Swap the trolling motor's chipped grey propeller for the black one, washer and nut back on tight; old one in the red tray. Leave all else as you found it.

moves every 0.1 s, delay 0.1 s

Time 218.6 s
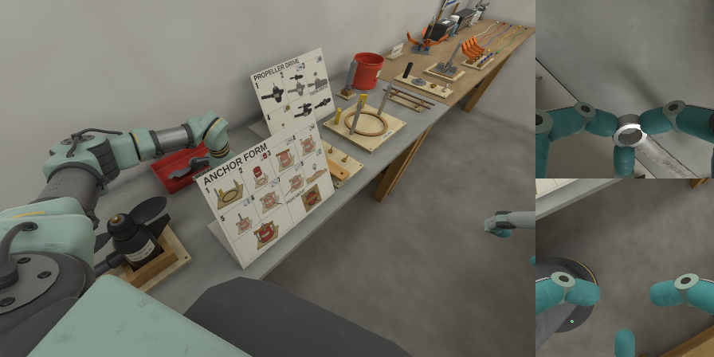C548 R588576292497592539596513477046t500469633i527516632m473516633e634512214 L470656388510599511436498577020t500522630i514493631m485491631e413582335 E525548

hold
L500497499
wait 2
L500508499
L500519499
L500530498
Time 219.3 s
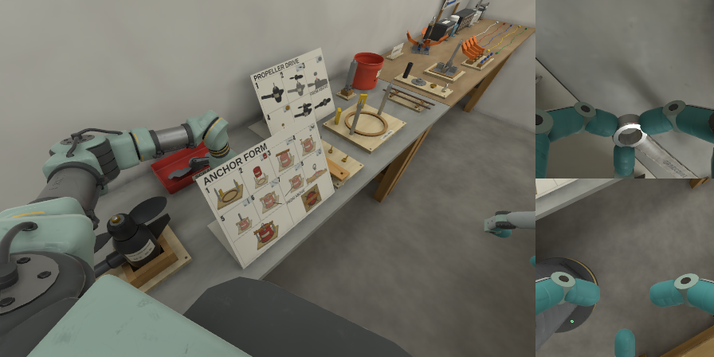C548 R588576292497592539596513477046t500469633i527516632m473516633e634512214 L470656388510599511436498577020t500522630i514493631m485491631e413582335 E525548

L500533498
L500528499
L500521499
L500513499
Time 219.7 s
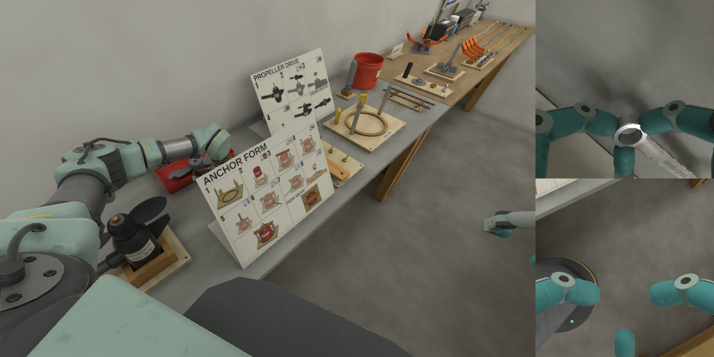C548 R588576292497592539596513477046t500469633i527516632m473516633e634512214 L470666388510599511436498577020t500522630i514493631m485491631e416588334 E525548

L500510499
L500509499
L500509499
hold
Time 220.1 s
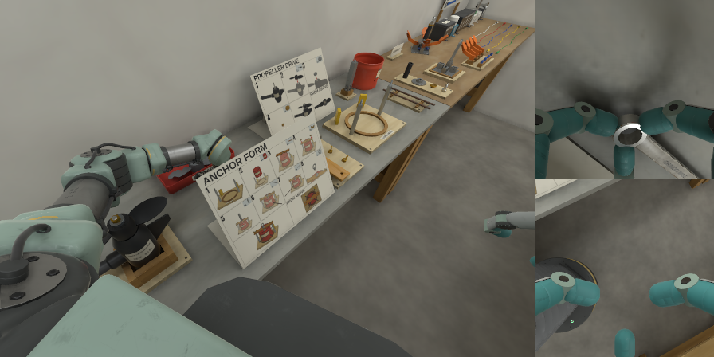C548 R588576292497592539596513477046t500469633i527516632m473516633e634512214 L470671388510599511436498577020t500522630i514493631m485491631e417590333 E525548

hold
Lt500484489i494504497m513518485
hold
hold
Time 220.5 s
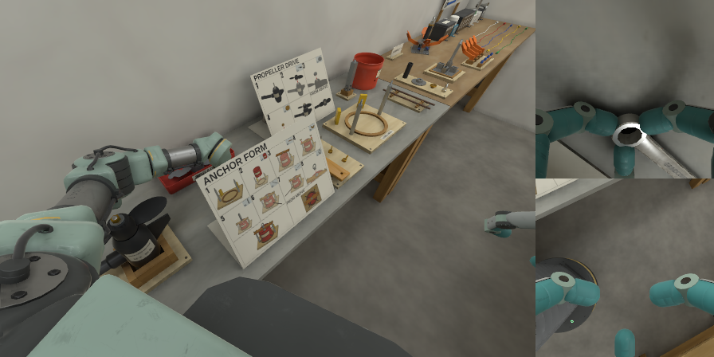C548 R588576292497592539596513477046t500469633i527516632m473516633e634512214 L470673388511599511436498577020t500522630i514493631m485491631e418591333 E525548

L499499499t500491495i497502498m508508493
Lt500500499i499500500m501500500
Lt500502500i501499500m499499500
Lt500503500i503499500m498499500
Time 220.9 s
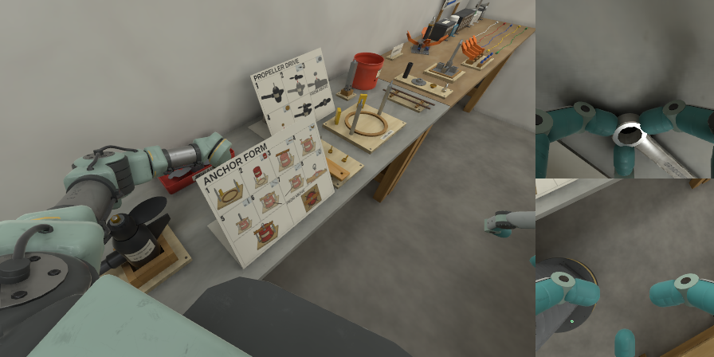C548 R588576292497592539596513477046t500469633i527516632m473516633e634512214 L470673389511599512436498577021t500522631i514493631m485490631e418591333 E525548

Lt500504500i504498500m497499500
Lt500507501i510494501m493496500
Lt500505501i512492501m493496501
Li512492502m494497501
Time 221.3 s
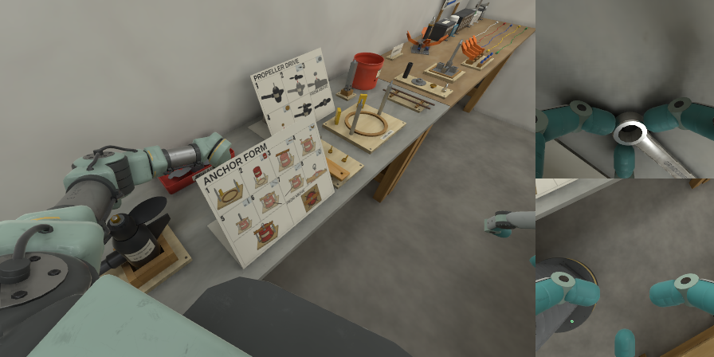C548 R588576292497592539596513477046t500469633i527516632m473516633e634512214 L470673389511599512436498577029t500527631i517491631m481489631e418591333 E525548

L500495498t500500501i510493502
L500487498i508494503
L500477498
L500467500i500500501
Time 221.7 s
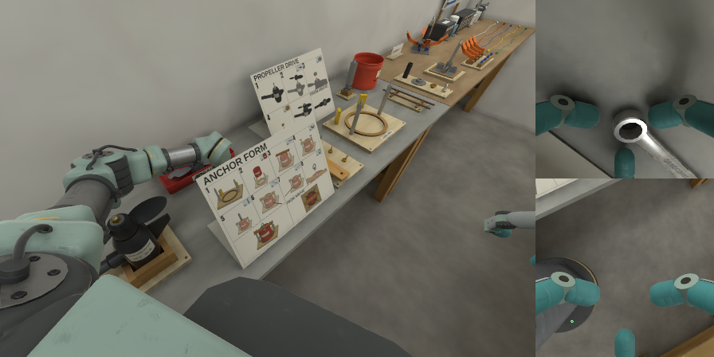C548 R588576292497592539596513477046t500469633i527516632m473516633e634512214 L470672388511599511436498577044t500530632i528483632m476486632e417591333 E525548

L500456499i496503499
L500442499i495504499
L500429499
L500421499
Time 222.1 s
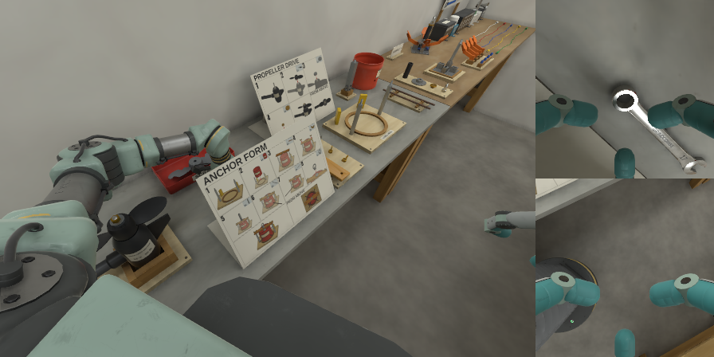C548 R588576292497592539596513477046t500469633i527516632m473516633e634512214 L470662388511599512436498577044t500529632i528484633m476486632e413584334 E525548

L500418499
L500418499
L500418499500500500500
L500417498502500500500
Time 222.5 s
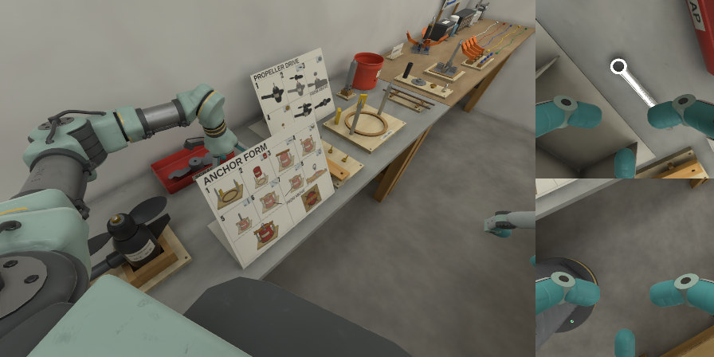C548 R588576292497592539596513477046t500469633i527516632m473516633e634512214 L470637389511599512436497577042t500529632i526486632m475486632e409572336 E525548

L500417495505500501500
L500418491508500501500
L501423483509500502500
L501430475509499502500
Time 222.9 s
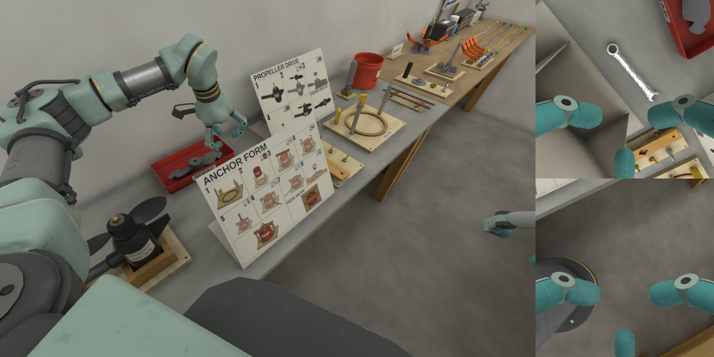C548 R588576292497592539596513477046t500469633i527516632m473516633e634512214 L470610388510598515436495577042t500529632i526486632m475486632e407559337 E525548

L501441470507499501500
L501455471505499501500
L500470478
L500484487
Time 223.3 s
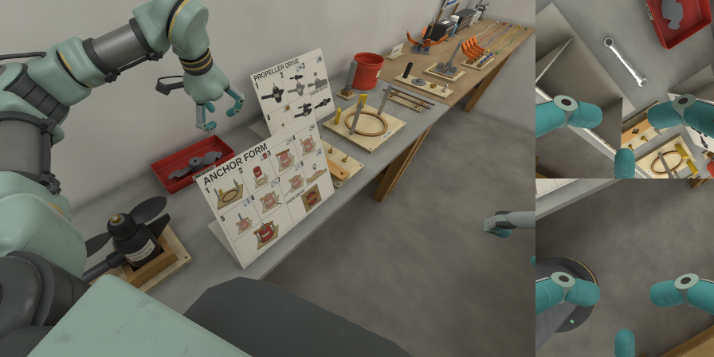C548 R588576292497592539596513477046t500469633i527516632m473516633e634512215 L470586380509596526436486575042t500529632i526486632m475486632e404550336 E525548

hold
hold
hold
hold
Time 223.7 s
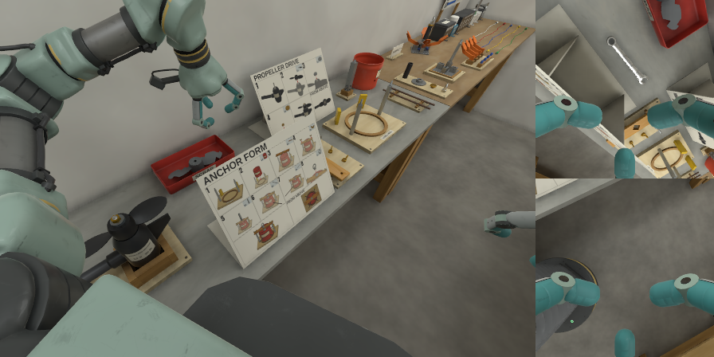C548 R588576292497592539596513477046t500469633i527516632m473516633e634512215 L470582377508596526436485575042t500529632i526486632m475486632e404548335 E525548

hold
hold
hold
hold
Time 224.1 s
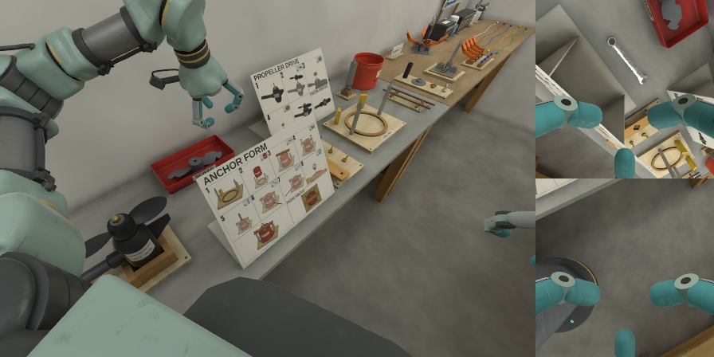C548 R588576292497592539596513477046t500469633i527516632m473516633e634512214 L470582377508596526436485575042t500529632i526486632m475486632e404548335 E525548

hold
hold
hold
hold
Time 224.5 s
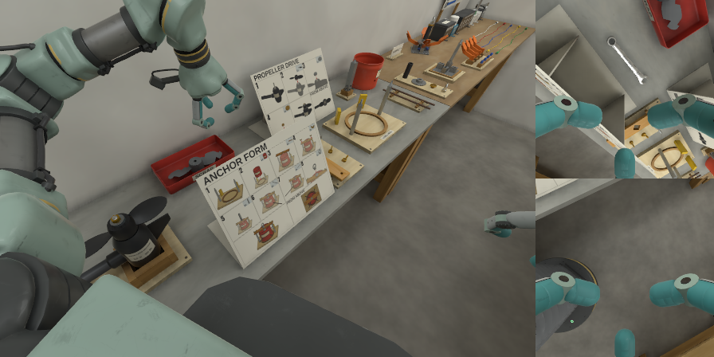C548 R588576292497592539596513477046t500469633i527516632m473516633e634512214 L470582377508596526436485575042t500529632i526486632m475486632e404548335 E525548

done
